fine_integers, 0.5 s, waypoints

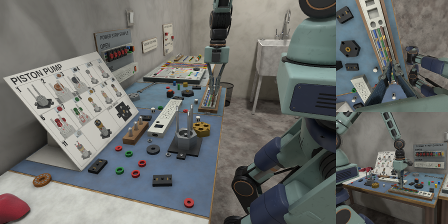R 317 -251 64, 0 5 -100, -99 -12 0, 5. Base. Camera 158 589 368, 37 -82 -44, -92 -40 -3
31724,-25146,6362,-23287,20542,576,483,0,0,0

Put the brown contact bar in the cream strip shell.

31854,-25155,5788,-23292,20543,561,1,-1,6,-1
